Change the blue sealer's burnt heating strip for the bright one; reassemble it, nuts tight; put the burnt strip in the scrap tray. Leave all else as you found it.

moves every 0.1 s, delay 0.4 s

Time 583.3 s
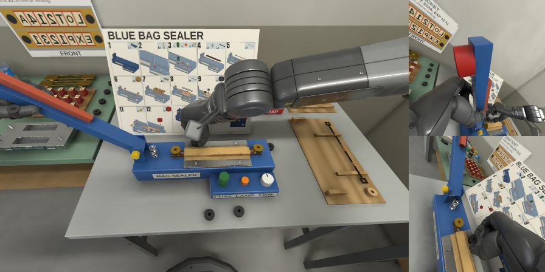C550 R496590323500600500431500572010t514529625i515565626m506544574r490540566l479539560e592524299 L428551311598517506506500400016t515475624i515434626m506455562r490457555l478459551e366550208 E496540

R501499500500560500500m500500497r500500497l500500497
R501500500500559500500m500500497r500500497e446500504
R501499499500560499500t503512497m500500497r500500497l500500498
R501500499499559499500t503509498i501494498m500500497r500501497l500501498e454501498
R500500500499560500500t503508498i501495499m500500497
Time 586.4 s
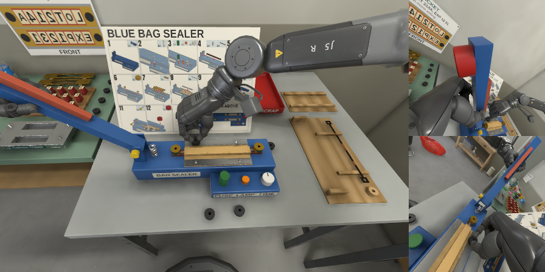C550 R496589322501600499401501485001t514536623i516558624m507545563r490543557l478542551e587516298 L428550311598517506506500400016t515475624i515434626m506455562r490457555l478459551e366550208 E496540

Rt500498500r500500502l500500502
R501498498500499500500m500500502r500500502
Rm499500502r500500502
Rm499500502r500500502
Ri500499500m500500502
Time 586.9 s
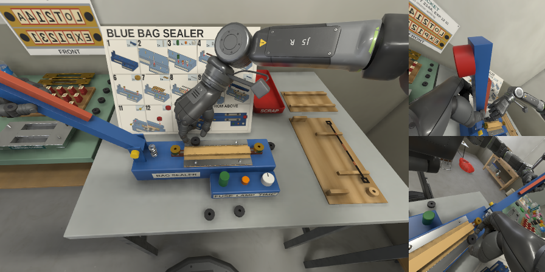C551 R496588322500600500416500446017t515525625i515570625m507544570r490541562l478540557e582525303 L428550311598517506506500400016t515475624i515434626m506455562r490457555l478459551e367550207 E496540

Rl501500500
hold
hold
R501504499501500500500
R501508498
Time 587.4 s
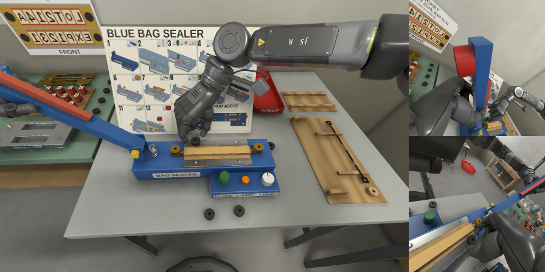C551 R496588322500600499416500445018t515524624i515570625m506543574r490540566l478539559e582526303 L428550311598517506506500400016t515475624i515434626m506455562r490457555l478459551e366550207 E496540

R501507498
R501503499
R501501499
hold
hold
hold
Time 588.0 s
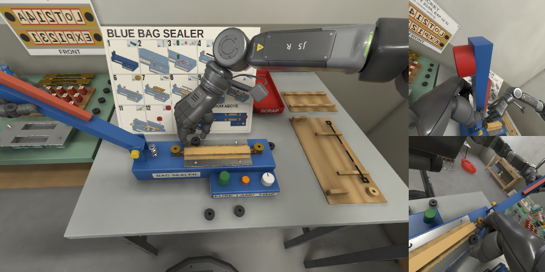C551 R496590322500600500416500445017t515524624i515570625m507543574r490540566l479539559e582526303 L428550311598517506506500400016t515475624i515434626m506455562r490457555l478459551e366550208 E496540

Rt500505500i500495500
hold
Rt500505500i500495500
R501499499500504500500t500505500i500495500
R501499499500524500500t500503499i500497499
R501499499500542500500t501509497i501491497m500500498r500500498l500500499
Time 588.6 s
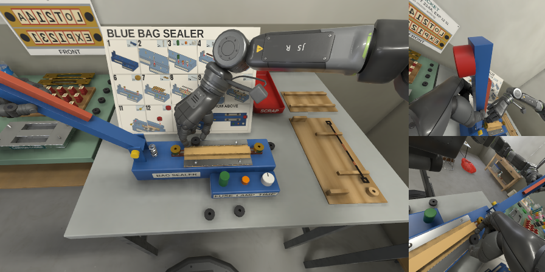C551 R496591322500600500416500445013t515527625i515566625m507543574r490540566l479539559e582527304 L428550311598517506506500400016t515475624i515434626m506455562r490457555l478459551e366550208 E496540

R501498498500533501500t502516495i502485495m500500497r500500497l500500497
R501497498501514501500t503516495i503484495m500500497
Rt503516495m500500497r500500497l501500497
R501498500t504516495m500500497r500500497
Rm500500497l501501498
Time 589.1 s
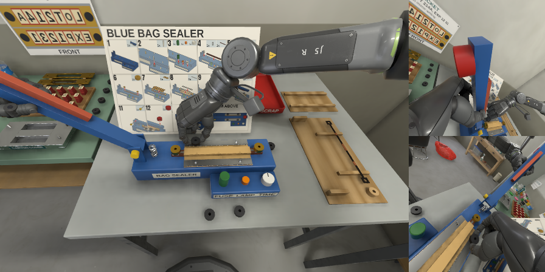C551 R496591322501600500401501483008t514530624i515564625m507544572r490540564l479539558e587519299 L428550311598517506506500400016t515475624i515434626m506455562r490457555l478459551e366550208 E496540

Rm500500497r500500497l500500498
hold
R500497499m500500497r500501497l500500498
hold
Rt504516495i501485495m500500497l500501498
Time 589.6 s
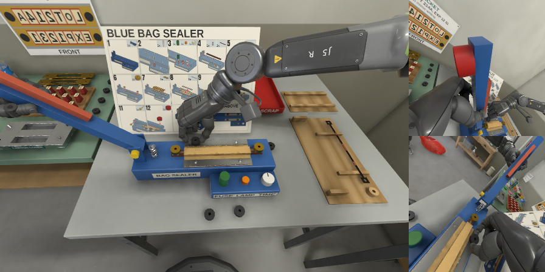C551 R496591322500600500401501485008t514530624i516563625m507544568r490540560l479540555e587518298 L428550311598517506506500400016t515475624i515434626m506455562r490457555l478459551e366550207 E496540

hold
Rm500501498r500501499l500501499
R501498499500513500500
R500498498500535500500
R500497498500540501500r499501499l500501499
R501497499500525501500
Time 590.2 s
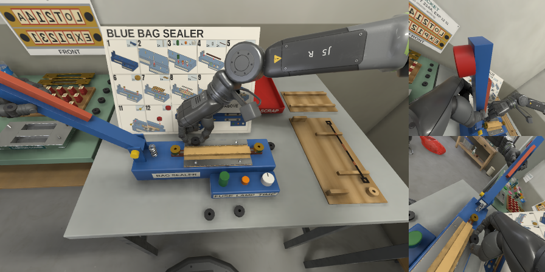C551 R496591322501600500401501485008t514530624i515563625m507544564r490541557l478541552e587518298 L428550311598517506506500400016t515475624i515434626m506455562r490457555l478459551e366550207 E496540

Rt507517495
hold
hold
hold
Rt508517495i502486496r500501500
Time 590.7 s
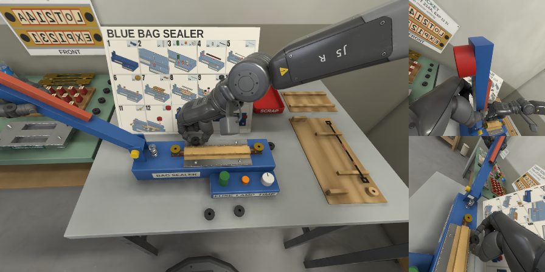C550 R496591322500600500404500527008t511530624i515562625m507545563r490542556l478542551e580501290 L428550311598517506506500400016t515475624i515434626m506455562r490457555l478459551e367550208 E496540

R501496499t505510498i501492498
R501493499t500501500i500499500r500499500
R500493499501490500500t500499500i500501500r500499500
R500495499501469500500t499499500i500501500e524546524
R502499500500451499500t500498500i500503500e519566534
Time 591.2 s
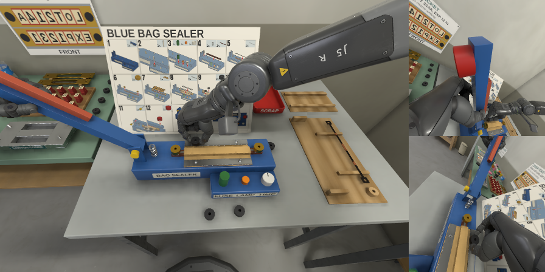C551 R496591322500600500404500528009t512530624i516562625m507545563r490543556l478542551e580500290 L428550311598517506506500400016t515475624i515434626m506455562r490457555l478459551e366550208 E496540

R504500501499442500500t500497500i500503500
R502501499499448500500t500496500i500504500m500500502r500500501l500499501
R500501498500470500500t501497500i500503500m500499504r500499502
R501502497500490500500m500499504
R502503498t502500500m500499506r500499506l501498505
